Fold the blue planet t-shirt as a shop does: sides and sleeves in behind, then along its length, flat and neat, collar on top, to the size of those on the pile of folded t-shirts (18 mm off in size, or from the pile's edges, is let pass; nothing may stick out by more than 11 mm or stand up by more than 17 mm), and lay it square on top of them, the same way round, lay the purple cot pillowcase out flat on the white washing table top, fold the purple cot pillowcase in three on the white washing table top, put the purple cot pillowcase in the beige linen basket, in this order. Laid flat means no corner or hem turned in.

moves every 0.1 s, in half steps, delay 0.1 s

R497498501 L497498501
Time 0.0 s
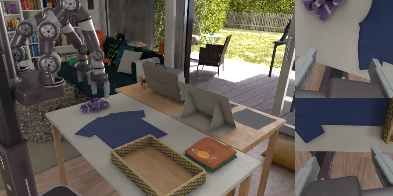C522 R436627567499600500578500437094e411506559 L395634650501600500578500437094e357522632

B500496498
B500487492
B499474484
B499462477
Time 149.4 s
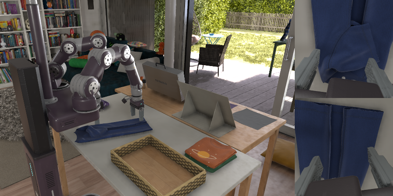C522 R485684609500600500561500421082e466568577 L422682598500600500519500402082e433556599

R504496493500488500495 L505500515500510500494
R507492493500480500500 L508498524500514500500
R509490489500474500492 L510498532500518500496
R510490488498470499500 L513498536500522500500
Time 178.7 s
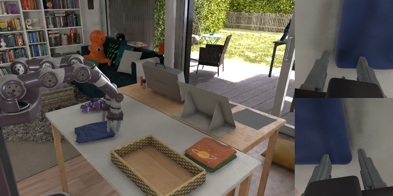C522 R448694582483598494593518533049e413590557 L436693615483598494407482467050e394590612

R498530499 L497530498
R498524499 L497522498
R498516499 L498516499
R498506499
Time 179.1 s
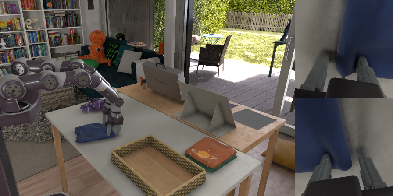C522 R448700582484598494593517533049e413597557 L436699615484598494407483467050e394597612

hold
hold
hold
R496500500500500500496 L496506500500500500496
R494498499500500500491 L494504499500500500491
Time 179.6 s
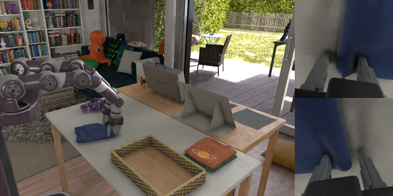C522 R448700582484599494593517533049e413598557 L436699615484599494407483467049e394598612

L492504497
R497498498500500500495 L492502497499500502494
R494498499 L490502496
R492498497501500498495 L492500497500500500495
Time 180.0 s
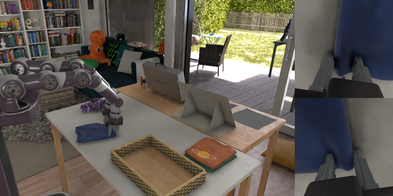C522 R447700582483598494593518533035e413597557 L436700615484599494407483467035e394597612

R492498497 L489500498
R495498497500500500495 L491500499500500500495
R495500497 L492500497
R494500499498500499495 L492500497500500500494
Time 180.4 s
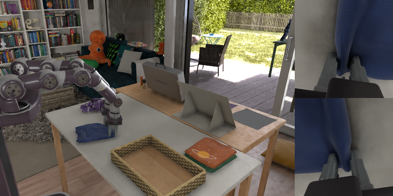C522 R446700581484599495593517533025e413596557 L434699615484598494407483467025e394595612

R492498497 L492500497
R492498497500500500494 L492500497500500500495
R492500497 L492500497
R493500496500500500494 L492500497500500500494
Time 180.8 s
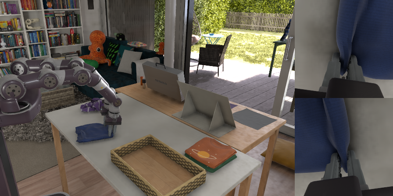C522 R445700581484599494593517533016e413594557 L434699614484598494407483467016e394594612

L491500499
R495502497500500500496 L491500499502500501495
R492502497 L491500499
R492500497500500500495 L491500499500500500495
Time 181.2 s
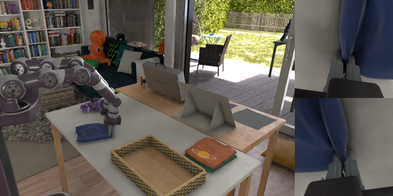C522 R445700581484599495593517533009e413593557 L433699614484599494407483467009e394593612

R493500496500500500495 L491500499500500500495
L491500499
R494502499
hold
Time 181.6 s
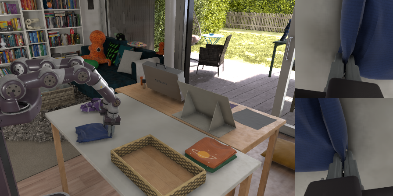C522 R444699580484599495593517533008e413592557 L432699614484599494407483467008e394592612

L496500500
hold
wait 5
R495492497 L494492499
R490480496 L489482498
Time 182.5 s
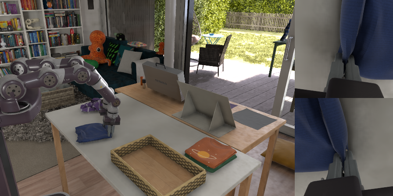C522 R444699580484599495593517533008e413592558 L432699614484598494407483467008e394592612

R489468495 L488470497
R484460495 L486458496
R481452493 L483452494501500498500
R478448491498500499500 L476450492
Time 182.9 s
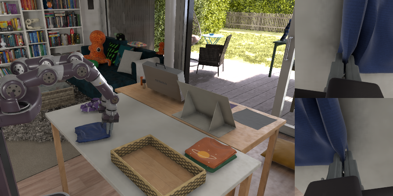C522 R441693580484599495593516533008e412584557 L430693613484599494407483467007e393584611

R475448491499500497500 L475448491501500498500
R475448491501498498500 L475448491502500497500
R475448491501498498500 L475448491
R473450490499500497500 L473448490501500498500
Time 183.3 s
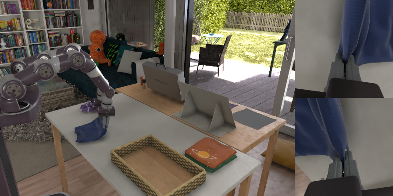C522 R437682578487599495593514533008e409571556 L425682611487599495407486466007e390570610

R475450491499500497500 L475450491501500498500
R476448492502500497500 L476450492502500497500
R478448491502500497500 L479448492502500497500
R478446491 L478446491502500497500
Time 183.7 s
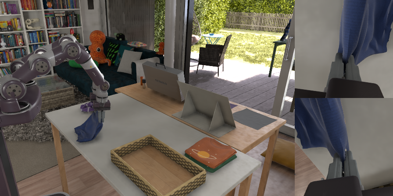C522 R431671576490599497594511533008e404558554 L419671609489599496406489467007e385558608

R476446492499500497500 L476446492502500497500
R478446493500500496500 L478448493500500496500
R481446493502500497500 L483448494500500496500
R484446495502500497500 L485446493502500497500
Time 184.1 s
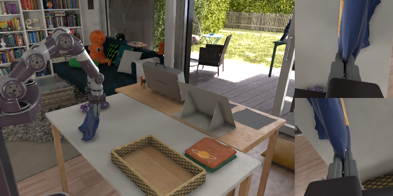C522 R427660574493600497594507533008e397547551 L415659608493600497406492466007e378546607

R490446496500500496500 L490446496
R495444497 L494446499502500497500
R498444499501500498500 L497444501
R497444498502500497500 L498444499502500497500
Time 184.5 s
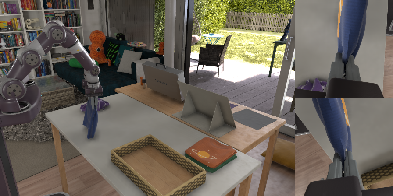C522 R425648574496600499594504533008e391538547 L412648607496600498406496466007e371538605

R497444498500500496500 L498444499
R497444501 L498444499502500497500
R499446502499500497500 L500448500
R500452500 L500454500501500498500
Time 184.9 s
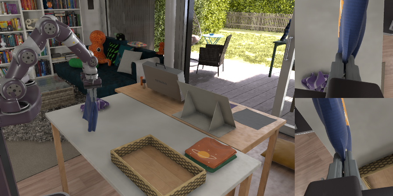C522 R424636573499600500594501533007e384531543 L412635607498600500406498467007e363531605

R498464499501500498500 L500462500499500497500
R498474499 L498474499
R498486499 L498486499
hold
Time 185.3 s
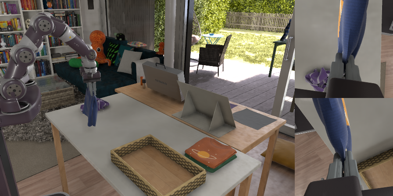C522 R424627573500600500594500533007e381528540 L412627607500600499406500467007e358528605

hold
L497498501501500498500
hold
hold
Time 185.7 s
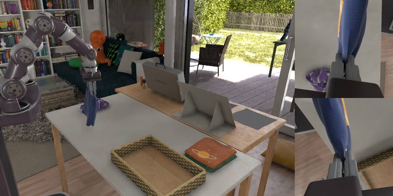C522 R425627574500600500594500533007e381528540 L413627607500600500406500467007e358528605

hold
hold
hold
hold
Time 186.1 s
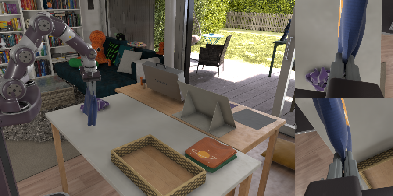C522 R424627573500600500594500533007e381528540 L412627607500600500406500467007e358527605

hold
hold
hold
B501498501
B503494502
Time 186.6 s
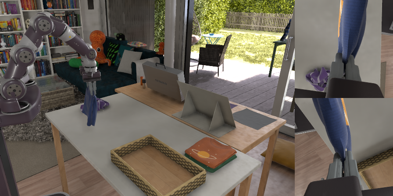C522 R424627573500600500594500533007e381528540 L412627607500600500406500467007e358527605

B506488504
B509481506
B512475507
B515470509
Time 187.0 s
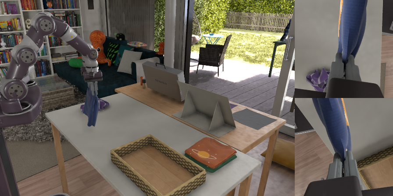C522 R428627572500600500594500535007e385528537 L415627605500600499406500466007e362528601

B517466511
B520461512
B522456513
B524452515
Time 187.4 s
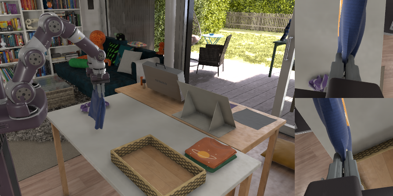C522 R440627563500600500593500537007e398528528 L426627596500600500407500463007e372528591

B526448516
B528445517
B529442518
B530440519
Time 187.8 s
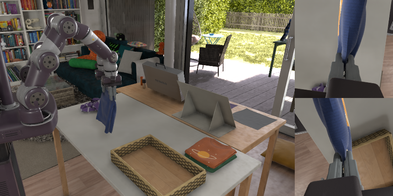C522 R460627550500600500591500542007e423528511 L445627582500600500409500458007e394528572

B532438520
B532437520
B532437520
B533437520
